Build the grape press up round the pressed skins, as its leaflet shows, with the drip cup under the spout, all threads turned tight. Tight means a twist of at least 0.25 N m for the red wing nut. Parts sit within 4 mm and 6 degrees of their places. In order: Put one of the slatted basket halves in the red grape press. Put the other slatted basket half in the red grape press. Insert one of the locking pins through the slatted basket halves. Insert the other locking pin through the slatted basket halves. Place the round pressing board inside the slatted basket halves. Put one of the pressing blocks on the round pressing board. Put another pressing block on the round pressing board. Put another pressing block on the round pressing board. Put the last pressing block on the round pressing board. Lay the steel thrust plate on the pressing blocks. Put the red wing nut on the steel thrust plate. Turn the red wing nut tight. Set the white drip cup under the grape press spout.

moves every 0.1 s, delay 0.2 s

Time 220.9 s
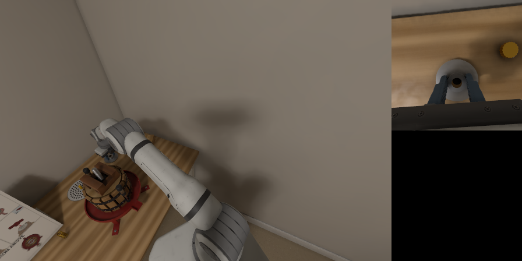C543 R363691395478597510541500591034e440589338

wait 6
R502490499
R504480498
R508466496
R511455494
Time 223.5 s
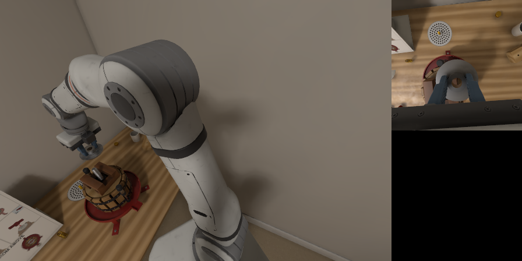C543 R397611340477597510541500591034e488524294

R510499477
R506508486
R503514493
R501515497
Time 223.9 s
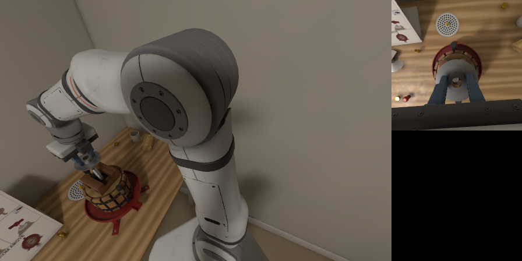C543 R402610329478597510541500591034e495521288

R501509499
hold
hold
hold
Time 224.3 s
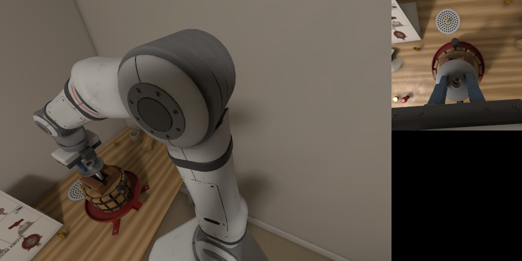C543 R402615329478597509541500591034e494521289

R500504500
R501509500
R501512500
R501512499
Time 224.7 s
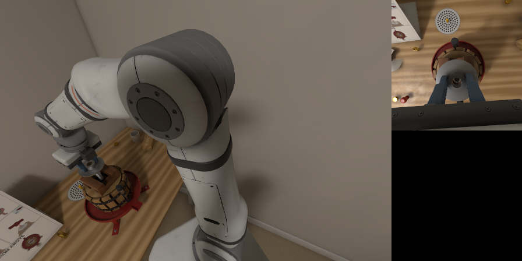C543 R402617329478597509541500591034e493522289

R500514499
R500517500
R500517500
R500512500
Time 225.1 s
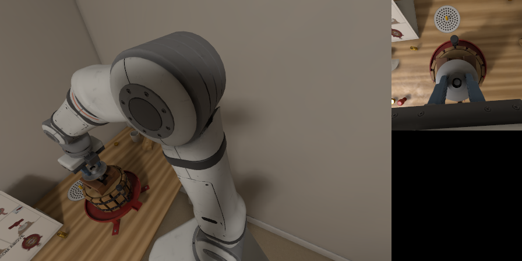C543 R402624329478597510541500591034e490522290

R501505500
R501501500
hold
hold
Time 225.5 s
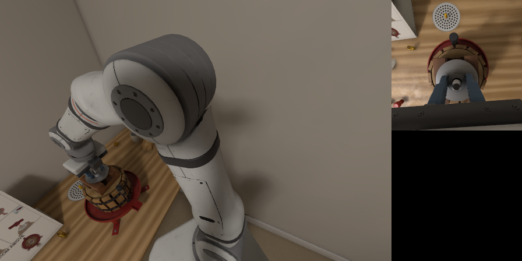C543 R402627329478597510541500591034e489523291

R500500499500500500511
hold
hold
hold
hold
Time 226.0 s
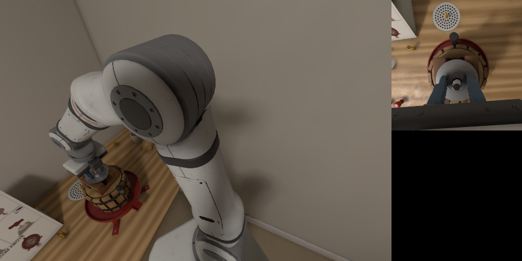C543 R402627328478597510541500591044e489523291

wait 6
R500501500
hold
hold
hold
R502490499
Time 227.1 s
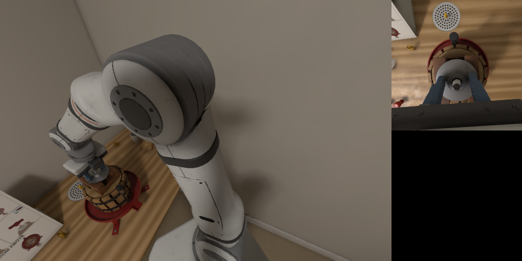C543 R402628328478597510541500591045e489523291

R504481498
R506475492500498500500
R505476485500497499500
R502481474500494499500
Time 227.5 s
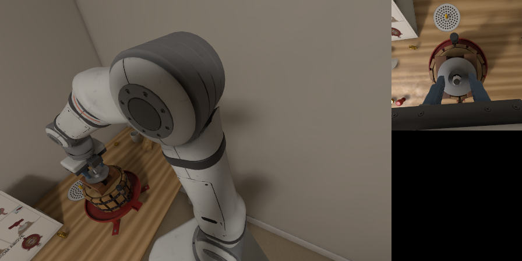C543 R404621327478597509540500592045e493522289

R499488464499491499503
R496498450499487498500
R493506440499484497500
R491514436499483497500
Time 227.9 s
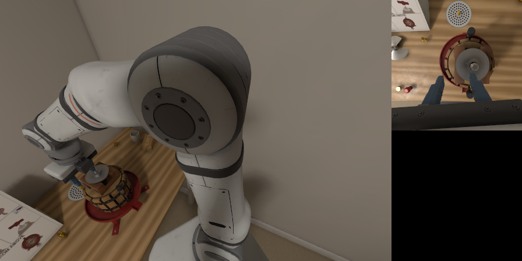C543 R404616311479598506527500596048e498520284

R490519436499483498500
R490521436499483498500
R490522436500483497503
R489522436500483497500
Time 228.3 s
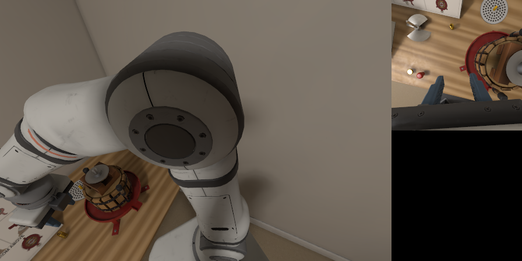C543 R400622287481598501505500600048e495521281

R489522436499483497503
R489522437499483498500
R489522437500483498500
R489522437500483498500
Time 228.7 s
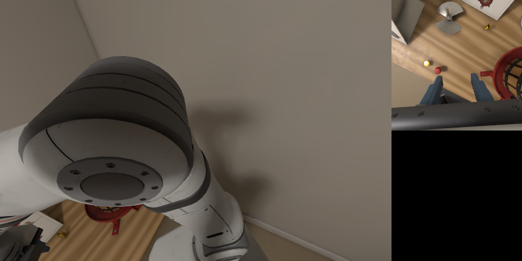C543 R395632256486599497477500597052e481525273

R489523437500483497500
R490523437501483497500
R489523437501483498503
R489522436500483498500
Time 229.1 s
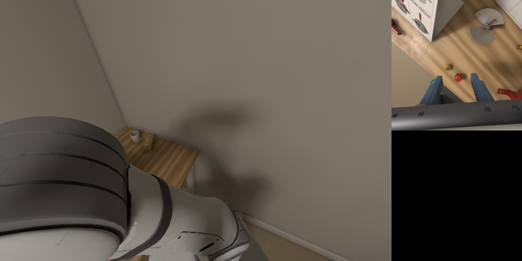C543 R391642229492600496453500588052e468532260

R489522437500483498504
R488523438501483498500
R488523438502483499500
R489525438501483499500
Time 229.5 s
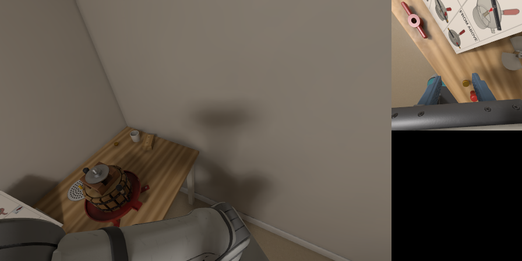C543 R387651201496600496432500573056e458545244

R489526439501483499500
R489530441501484499503
R490533446502485499500
R492534459501489499500
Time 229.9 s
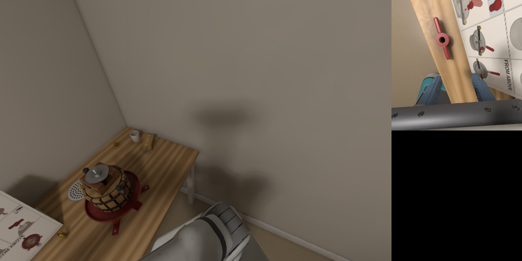C543 R382662175499600499416500554059e449564227

R494532472500493500500
R497527486500496500500
R499522495
R499513500
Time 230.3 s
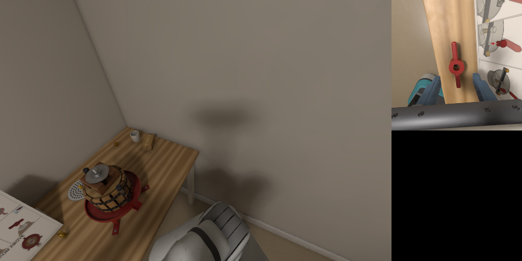C543 R380676162500600501410500543059e445582218

hold
hold
hold
R500506500500500500497
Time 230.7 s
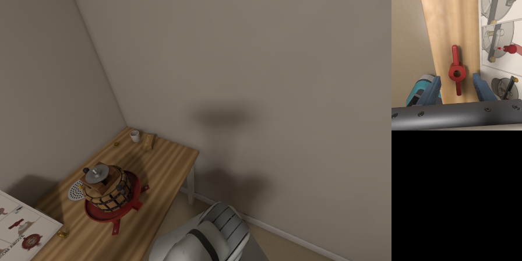C543 R380679162500600500410500543059e445584217

R500513500500500500494
R499520500
R499522500499500500493
R500521501
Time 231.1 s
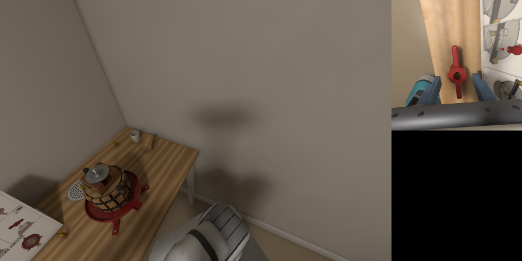C543 R380683162500600500410500543054e444586217

R500516501
R500509500
hold
hold
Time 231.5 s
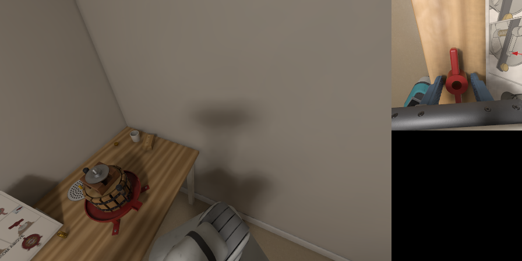C543 R380691162500600500410500543051e443591216

hold
hold
R500499500500500500495
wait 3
R500500500500500500495
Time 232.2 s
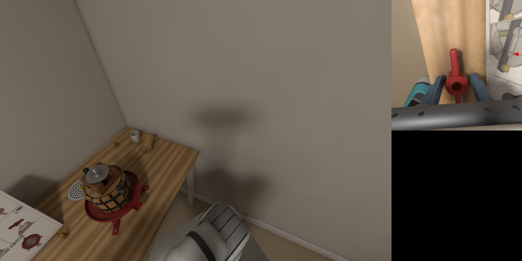C543 R380691161500600500410500543047e443591216

hold
R500500501500500500495
hold
R500500500500500500495
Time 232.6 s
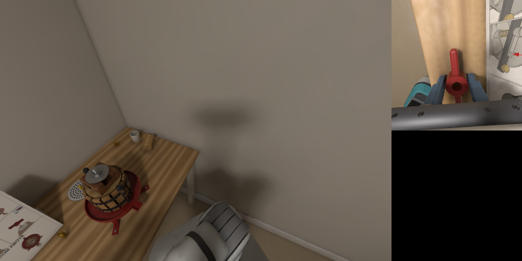C543 R380691162500600500410500543038e443591216

hold
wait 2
R500490500
R500479501
R500463504
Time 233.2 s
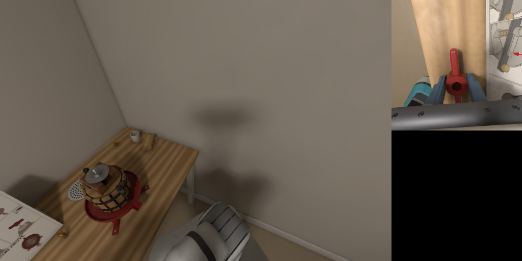C543 R380691162500600500410500543038e443591216

R501452508500499500500
R502447518
R504449529500498500500
R506454542500497500500
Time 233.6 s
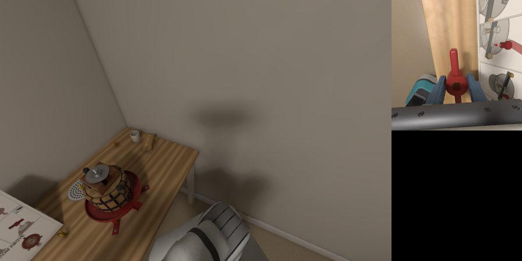C542 R380672166500600499409500542038e446576221

R508459551501497500500
R508466557501497500500
R509471561500497499500
R509476563500497499500
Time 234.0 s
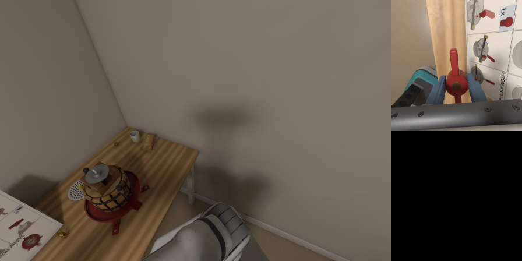C543 R383654186499600500407500538038e452555235

R509478564501496500500
R509479564501496500500
R510479564501496500500
R509479565500496500500
